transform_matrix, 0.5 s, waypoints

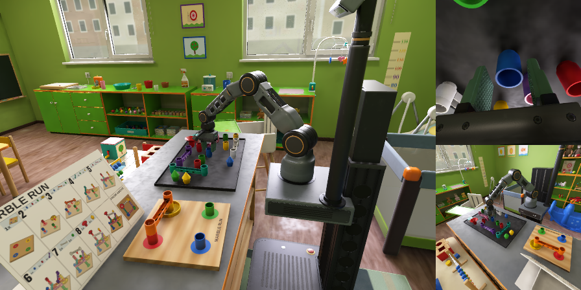R 521 -217 59, 0 0 -100, 97 -25 0, 48. Base. Camera 144 996 624, 24 -89 -40, -97 -24 -4
matrix: 0.251 0.968 0.004 0.521 0.968 -0.251 0.003 -0.217 0.004 0.003 -1.000 0.059; gripper: 0.048
base: 0.000 0.000 0.000

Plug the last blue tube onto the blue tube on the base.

matrix: 0.251 0.968 0.005 0.521 0.968 -0.251 0.002 -0.217 0.004 0.004 -1.000 0.039
